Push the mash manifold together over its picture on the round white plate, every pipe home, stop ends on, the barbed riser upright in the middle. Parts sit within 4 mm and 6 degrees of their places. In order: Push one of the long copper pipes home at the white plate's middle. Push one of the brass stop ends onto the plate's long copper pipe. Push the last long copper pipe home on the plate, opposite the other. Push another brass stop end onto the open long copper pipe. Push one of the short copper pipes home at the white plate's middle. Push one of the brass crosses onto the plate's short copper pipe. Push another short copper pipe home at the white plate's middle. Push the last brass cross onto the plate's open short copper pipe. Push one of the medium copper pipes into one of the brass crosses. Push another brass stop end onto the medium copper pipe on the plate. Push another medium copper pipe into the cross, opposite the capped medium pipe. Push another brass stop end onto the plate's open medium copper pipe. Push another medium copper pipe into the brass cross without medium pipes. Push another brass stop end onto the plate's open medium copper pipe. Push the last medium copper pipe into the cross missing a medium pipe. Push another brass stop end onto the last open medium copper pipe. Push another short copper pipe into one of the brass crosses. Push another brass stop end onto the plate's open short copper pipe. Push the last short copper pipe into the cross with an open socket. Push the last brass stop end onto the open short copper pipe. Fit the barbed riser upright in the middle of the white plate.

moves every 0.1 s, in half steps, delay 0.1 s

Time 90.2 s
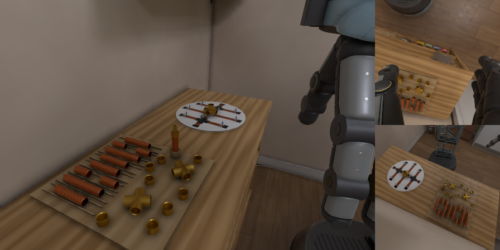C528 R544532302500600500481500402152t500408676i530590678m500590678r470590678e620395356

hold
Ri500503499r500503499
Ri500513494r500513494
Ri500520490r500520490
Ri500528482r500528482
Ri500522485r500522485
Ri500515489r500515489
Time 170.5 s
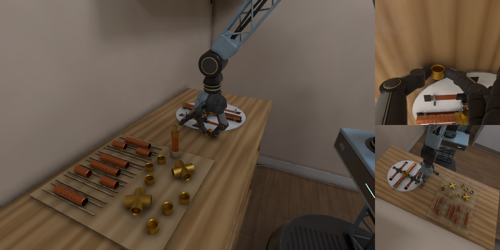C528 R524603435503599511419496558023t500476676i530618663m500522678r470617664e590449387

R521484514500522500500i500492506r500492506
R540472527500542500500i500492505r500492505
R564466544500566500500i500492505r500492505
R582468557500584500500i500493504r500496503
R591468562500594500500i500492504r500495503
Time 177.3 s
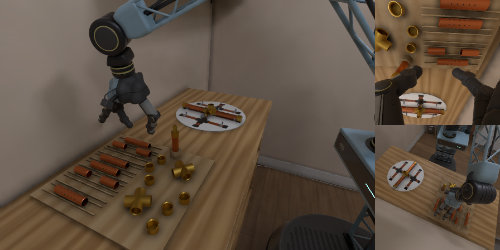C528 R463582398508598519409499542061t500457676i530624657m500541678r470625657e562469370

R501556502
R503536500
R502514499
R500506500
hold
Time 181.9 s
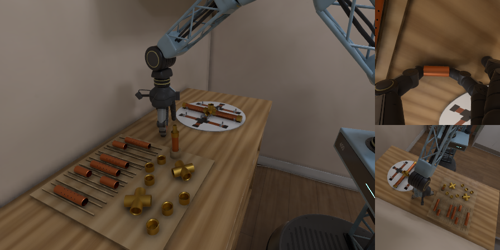C528 R478602440500600502502498600046t500462676i530594676m500532678r470594676e561472387

R500502500t500499500m500501500
hold
Rt500499500
Rt500499500m500500499
Rt500497500i500502499m500503500r500502499
Rt500493500i500511495m500509500r500511494
Rt500491500i500516491m500511500r500520489
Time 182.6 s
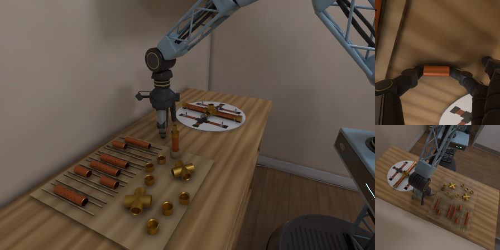C528 R478603440500600502502498600053t500459676i530595675m500535678r470595676e561472387

R500498500t500494500i500521488m500508500r500520488
R500494500t500498500i500519487r500515491
R500486500500506500500t500501500i500514490m500501500r500511492
R500480500500516500500i500508494r500509493
R500484500500538500500
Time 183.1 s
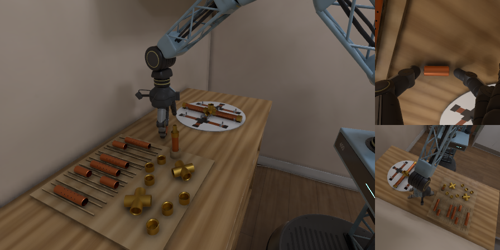C528 R478601440500600502505498600068t500453676i530622660m500544678r470620661e561471387

R500492500500558500500t500502500i500502498m500498500r500504496
R499498498499568498500t500505500i500501499m500495500r500502498
R498500501500570500500t500508500m500491500
R499500506500572500500t500511500m500489500
R501500507500576500500t500512500m500488500
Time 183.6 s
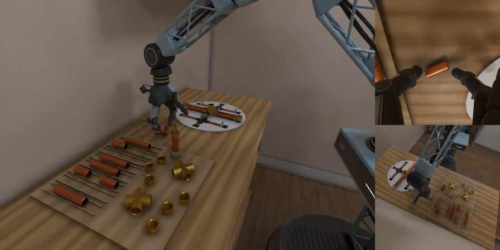C528 R478600441501600501561498579054t500459676i530623659m500537678r470625657e558474380

R500500510500584500500t500512500m500489500
R499500511500592500500t500503499m500496499r500499501
R499500511500590500500t500507498i500499501m500489497r500495505
R500504510500580500500t500502500i500502498m500498500r500500501
R501512507500558500500m500498500
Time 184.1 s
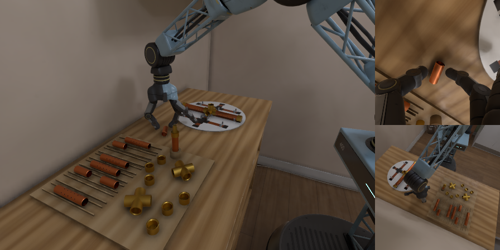C528 R478600443502600500598498520031t500469675i530622660m500524677r470623659e555477375

R501516504501534502500t500506499i500499500m500492498r500499501
R500516503501514502500t500501501i500503497m500502501r500501499
R500510500t500503500i500503497m500497500r500501499
R501504502t500499501m500506502r500502498
Ri500505496r500502498
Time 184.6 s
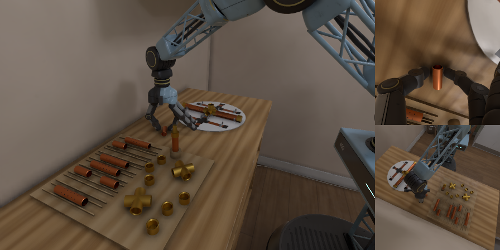C528 R478603444501600500600499498026t500473675i530620661m500522677r470623659e552480373

R500500500r500503497
Ri500505496
Ri500502498
R500502500500496500500
R500504503498492501500t500502500m500498500r500502498
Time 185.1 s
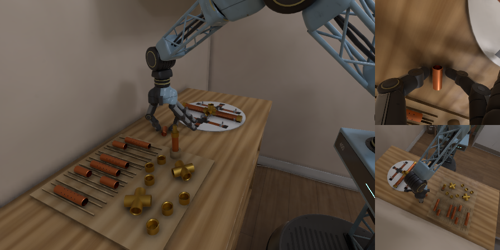C528 R478603444501600500600499499030t500472676i530623658m500526678r470622659e552481374

R500504503498492501500t500505500m500495500
hold
Rt500505500m500495500
R502504499t500505500m500495500
Rt500505500m500495500
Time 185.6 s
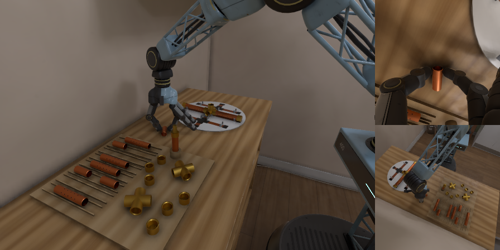C528 R478603444500600500600500503021t500476676i530622659m500521678r470621660e553480375

Rt500505500m500495500
Rt500503499i500502498m500495498
Rt500506497i500498501m500490496r500499500
Rt500509496i500494505m500485494r500495504
R503502500i500492506r500492506
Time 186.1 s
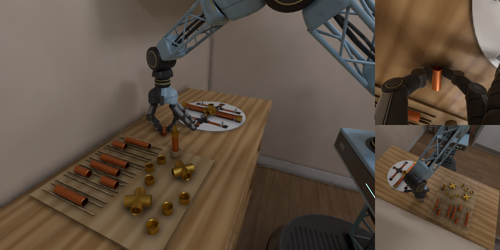C528 R478603444500600500600500503017t500478676i530619662m500518678r470619662e553480375

R508494507500502497500t500510497i500494505r500494505
R519482518500506497500i500495503r500496503
R539472538499512498500i500498501r500499501
R562470558500516500500
R577470574500520500500i500494503r500498501
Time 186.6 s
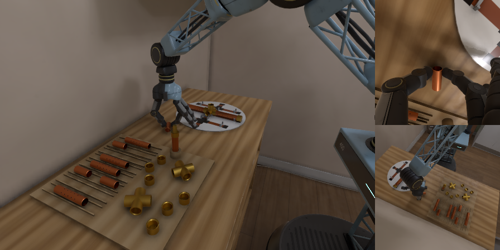C528 R483600449501600500600499497016t500479676i530609669m500518678r470610669e554478376

R585468580499522498500
R588470583499522498500i500493504
R589470585500522497500i500493504e520482531
R588470583500522497500e518486529
R585470583500522497500
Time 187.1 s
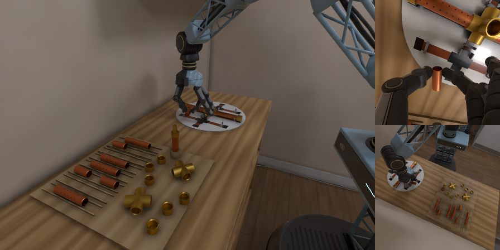C528 R506592470501600499597498477016t500479676i530600674m500518678r470603673e561471384

R588470583499522498500
R588472583499522498500
R588474583502522499500
R587482582502522499500
R579502572500520497500
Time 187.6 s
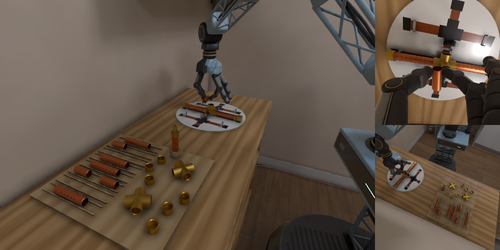C528 R530584494502600499590498457016t500479676i530598675m500518678r470603673e567467396

R568526566499518498500
R544548542500512500500
R524558524502506499500
R508552507502502499500
R501536502
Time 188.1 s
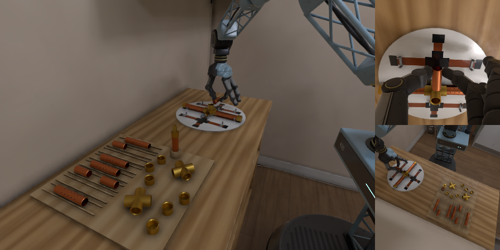C528 R541595504503600498586497449016t500479676i530598675m500518678r470603673e565473406

R502514499
R499504498
hold
hold
R500504500497502503500
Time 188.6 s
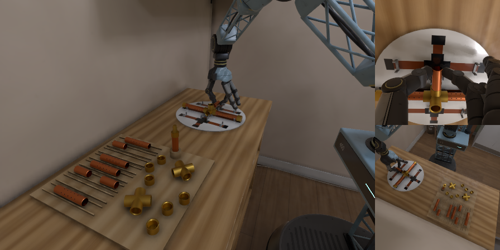C528 R541597504502600498586497448016t500479676i530598676m500518678r470603673e564473406

R500510500494502505500
R500514500
R499516498
R499514498
R501510502t500507497m500489496r500504498
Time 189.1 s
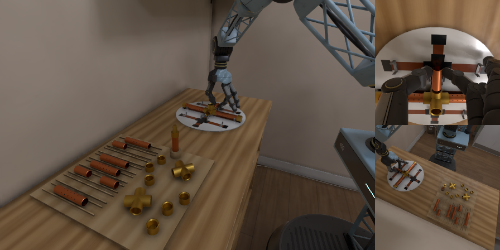C528 R541600503500600496585497448016t500479676i530598676m500518678r470603673e565474409

Rt500502499m500496499r500501499
Rt500499500m500501500r500499500
Rr500499501
Rt500499500m500501500
Rt500499500
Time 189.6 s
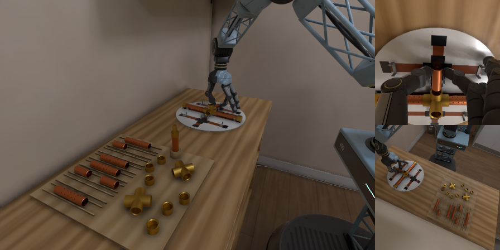C528 R541601504500600495585497448019t500477676i530598676m500520678r470604673e564475409

Rt500497500i500503498m500503500r500502499
R500502500t500494500i500511494m500506500r500508495
Rt500495500i500516490m500505500r500514490
R501500502t500497500i500516490r500510492
R503500503503502500500t500502500i500518486m500497500r500515488
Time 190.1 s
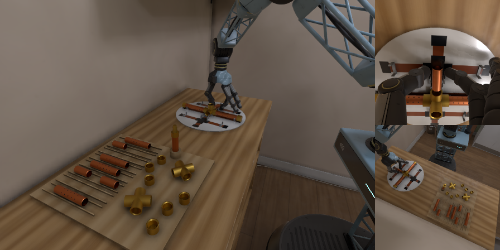C528 R541601504500600496585497448029t500473676i530609669m500525678r470612667e564475409

R506500511504502499500t500505500m500495500
R510500515504502499500m500494500
R511500517504502499500t500505500m500494500
R508500514t500505500m500494500
R505500509503502500500t500505500m500494500
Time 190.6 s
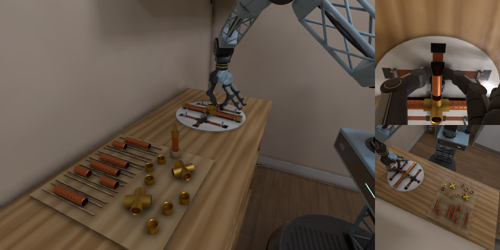C528 R543601507501600499584499446018t500478676i530624657m500519678r470624657e564475409

R505500506t500505500m500494500
R504500505t500505500m500494500
R504498505t500505500m500494500
R502500506t500505500m500494499
Rt500505500
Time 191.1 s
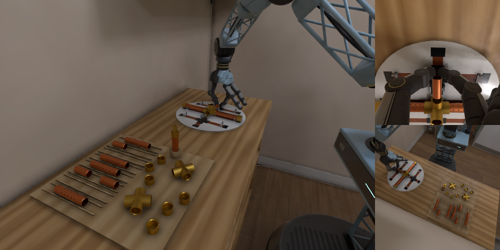C528 R544601509500600500584499446001t500485676i530625657m500509678r470625657e564475410

Rt500505500m500497500
Rt500505500
Rt500502499i500499501m500496498r500499500
Rt500503498i500495505m500493497r500497503
Rt500503498i500493506r500495504
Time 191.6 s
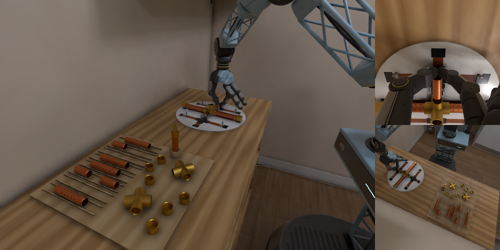C528 R544602509500600500584499446000t500488676i530624658m500508678r470623658e564475410

R500500497i500493506m500494498r500492506
R499500496
R495500491i500495504r500493505
R493500488t500503499m500495498r500495504
R492500486r500496503
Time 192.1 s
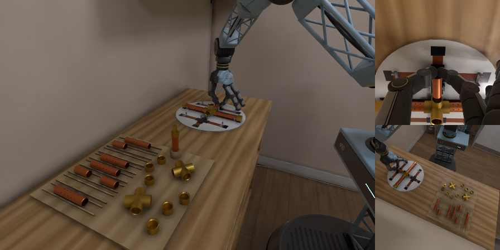C528 R543602507500600500584499446000t500488676i530616664m500507678r470614665e564475410

R493500488r500497502
R495498491499498498500
R498498494m500496498
R499496496500500500500t500502499
R499496496
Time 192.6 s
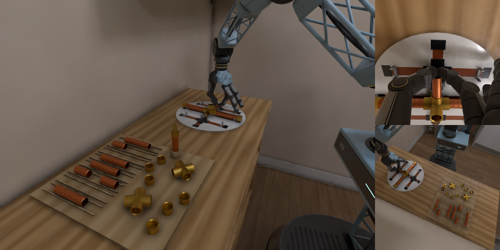C528 R542601505501600499584499446000t500488676i530614666m500507678r470610668e564475408

R497494497
R497496497
R497496497t500505497m500492496
R496498495t500509496i500497502m500486494r500496503
R495500494t500510496i500495504m500485493r500492505
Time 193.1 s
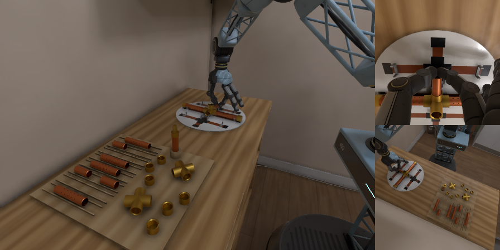C528 R541600504501600500584499446000t500488675i530614666m500507678r470610668e564474407

R497500493i500493505r500492505
R498498494i500494504r500492504
R496498495i500498501r500493503
Rt500504499i500495503m500494498r500491504
Rt500502499i500499500m500497499r500498501
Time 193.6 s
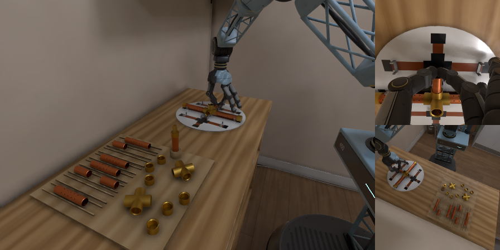C528 R540600503501600500584499446000t500489675i530606671m500506678r470599674e564474406

Rt500501499i500501499r500505498
Ri500504497r500510495
Ri500503498r500510495
R504496505i500502498m500497498r500507496
R506492508i500502499r500505497
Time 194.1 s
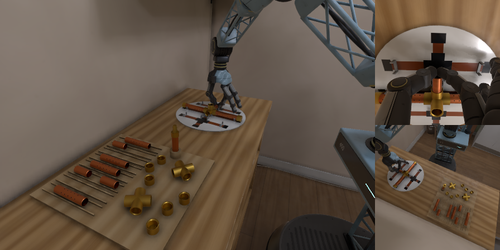C528 R540600503501600499584499446000t500487675i530608670m500507678r470606671e564474405

R505484506t500494500i500505496m500506500r500506496
R500474500500498500500t500481501i500512492m500523502r500512491
R495452491500492500500t500475501i500514489m500527501r500515489
R492436478500482500500t500474500i500512491m500528500r500512490
R479440448500460500500
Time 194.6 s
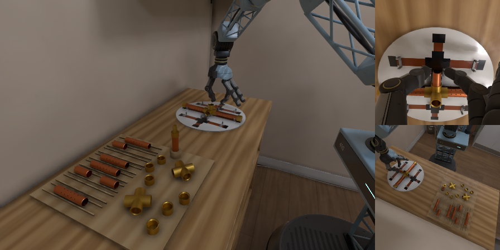C528 R540591502501600500587499451042t500467676i530621661m500532679r470623658e568469403

R465458418499436498500i500505496
R456478397499418498500m500503500r500505496
R452492390500410500500t500499500i500502498r500505496
R450498384500406500500
R449500382500406500500m500499500
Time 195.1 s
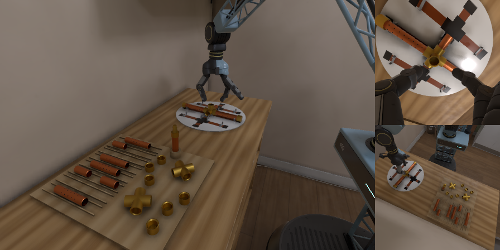C528 R530585480501600500599499512060t500457676i530625657m500541678r470624658e576459392

R450500381500406500500
R450500384500406500500
R450498384500406500500
R450498384499408498500
R450500384499408498500
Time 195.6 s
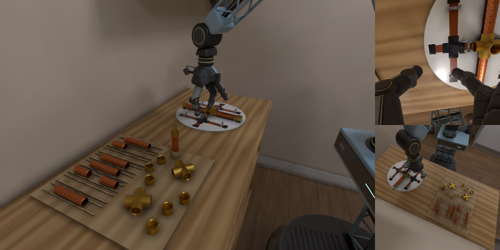C528 R517585449501600502556498583060t500457676i530625657m500540678r470625657e586451383

R450500384500406500500
R451500382498406501500
R450498384498408501500
R450500387498408501500
R450500384500406500500
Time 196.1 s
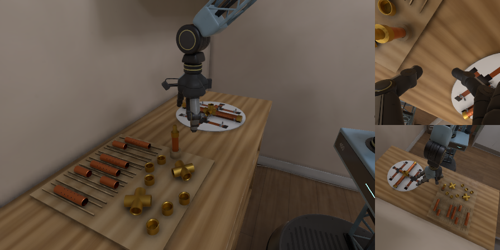C528 R503585416500600502467498594059t500457676i530625657m500540678r470625657e590448377

R451500382500406500500
R450500384498406501500e488506482
R451500385498408501500
R451498385498408501500
R451500385498406501500
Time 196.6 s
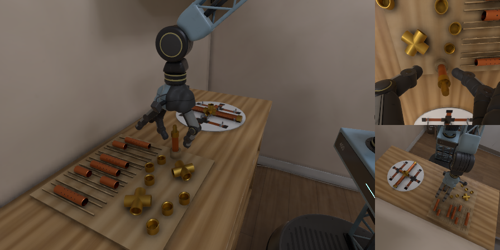C528 R491585389498600501411498545059t500457676i530625657m500540678r470625657e587450373

R450500387498406501500
R450500384498408501500
R450504384498408501500
R452516390498410501500
R456530397498416501500
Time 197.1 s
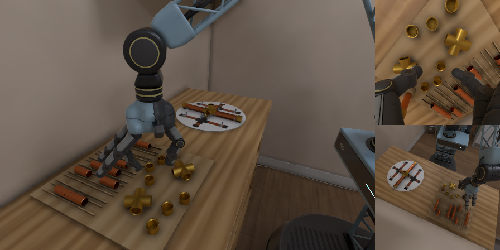C528 R478585359498600499407498463059t500457676i530625657m500540678r470625657e579455370

R466532420498436501500
R479522448498458501500
R491510479498480501500
R498504494
hold
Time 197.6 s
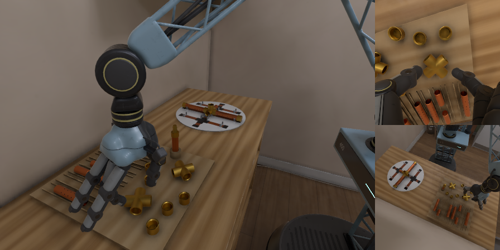C528 R472591344499600498431498427059t500457676i530625657m500540678r470625657e569463369

hold
R498508507501500502500
R496518514
R496530511
R499536506
